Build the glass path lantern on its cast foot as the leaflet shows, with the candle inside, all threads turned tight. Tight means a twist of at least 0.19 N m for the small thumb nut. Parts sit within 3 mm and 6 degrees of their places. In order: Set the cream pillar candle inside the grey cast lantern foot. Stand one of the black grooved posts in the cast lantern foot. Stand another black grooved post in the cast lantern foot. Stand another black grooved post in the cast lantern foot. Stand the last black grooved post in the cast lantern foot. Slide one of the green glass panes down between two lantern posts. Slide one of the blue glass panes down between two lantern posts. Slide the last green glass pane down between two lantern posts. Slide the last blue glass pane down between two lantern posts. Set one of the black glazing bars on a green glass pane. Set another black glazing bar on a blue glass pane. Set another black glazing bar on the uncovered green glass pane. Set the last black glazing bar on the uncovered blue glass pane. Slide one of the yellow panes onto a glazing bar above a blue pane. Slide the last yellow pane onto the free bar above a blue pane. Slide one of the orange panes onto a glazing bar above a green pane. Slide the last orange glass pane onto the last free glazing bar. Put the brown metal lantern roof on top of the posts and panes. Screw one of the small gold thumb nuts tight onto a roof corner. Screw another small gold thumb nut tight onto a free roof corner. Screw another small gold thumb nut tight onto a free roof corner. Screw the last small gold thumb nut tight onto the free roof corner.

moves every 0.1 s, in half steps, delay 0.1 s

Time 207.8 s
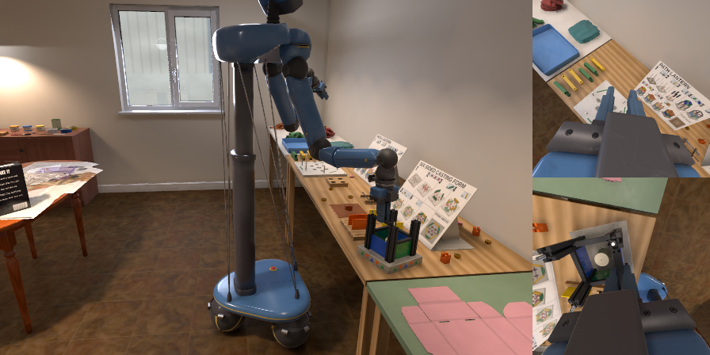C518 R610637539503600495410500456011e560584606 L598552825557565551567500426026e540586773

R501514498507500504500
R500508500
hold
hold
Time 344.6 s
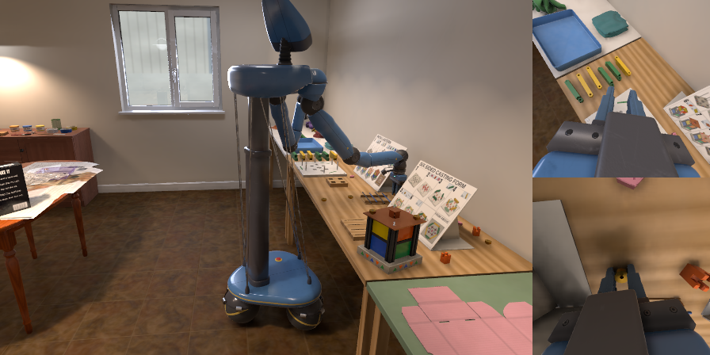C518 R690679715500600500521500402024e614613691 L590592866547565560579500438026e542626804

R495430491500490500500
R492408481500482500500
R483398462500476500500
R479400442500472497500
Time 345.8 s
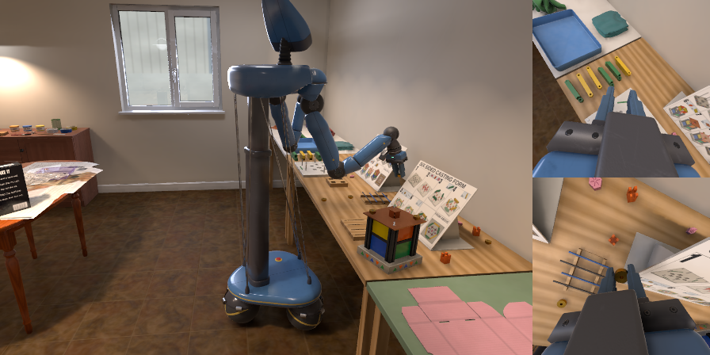C518 R676636673533594501559480422024e592629673 L590592866547565560579500438026e541626804

R458474380477482491500
R457474379475482495500
R457476379473484496500
R457476379472484498500
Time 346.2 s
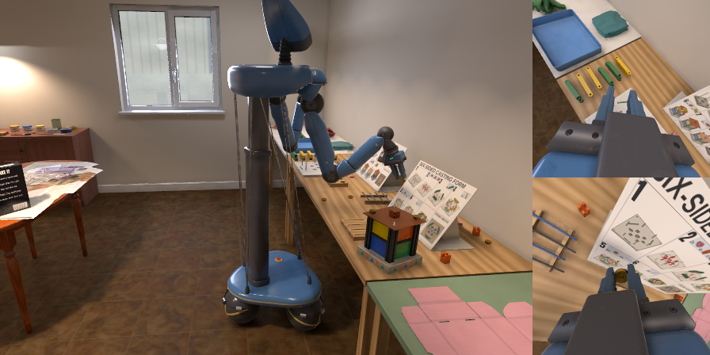C518 R667631647541591491567463436024e585631666 L590592866547565560579500438026e541626804

R457476379472484501500
R456476380473486505500
R456474380474486506500
R454474379474486509500
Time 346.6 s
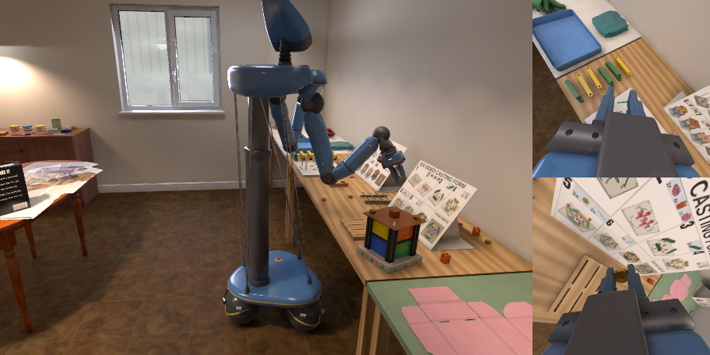C518 R658626624543588480573453451024e582631660 L590592866547565560579500438026e541626804

R454476379474486512500
R454476379475486514500
R453476380477486517500
R453474380480486517500
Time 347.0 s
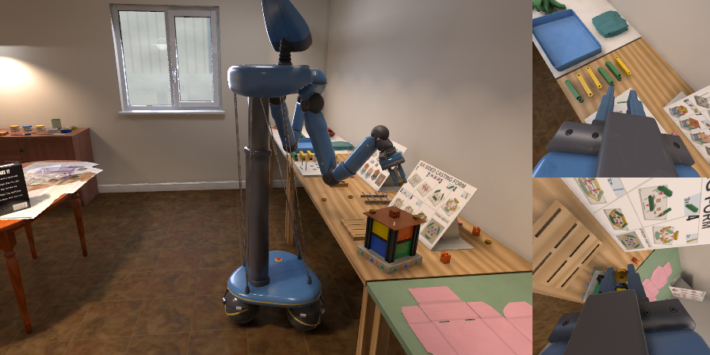C518 R647620595539586467583452471024e584628650 L590592866547565560579500438026e541626804

R454476381483484520500
R452476383486484520500
R451476381490486522500
R451478381493484522500
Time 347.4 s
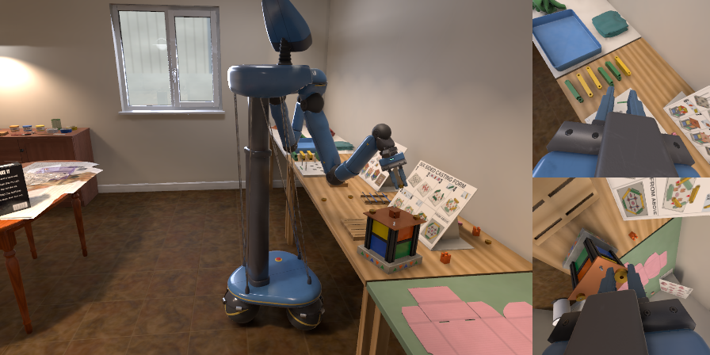C518 R636615569531586460591461487024e585623636 L590592866547565560579500438026e541626804

R451482384497482524500
R449488385504482526500
R452500391513478528500
R454514400522476529500
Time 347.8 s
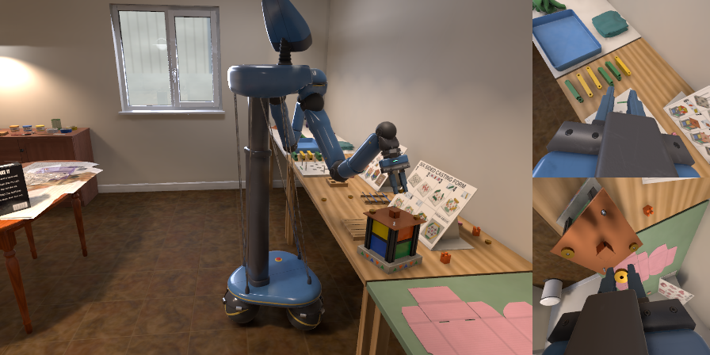C518 R626611544520591463598479500024e586611618 L590592866547565560579500438026e541626804

R463530426531478527500
R475544455536482524500
R486544483533488517500
R493536498525494510500
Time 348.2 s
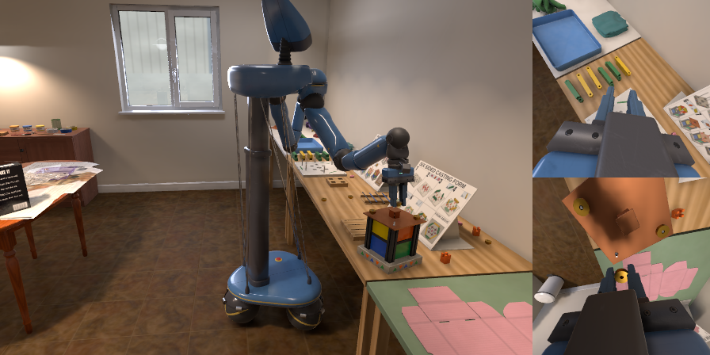C518 R618617527505599488599497514024e587593602 L590592866547565560579500438026e541626804

R497520503514498507500
hold
hold
R500500500
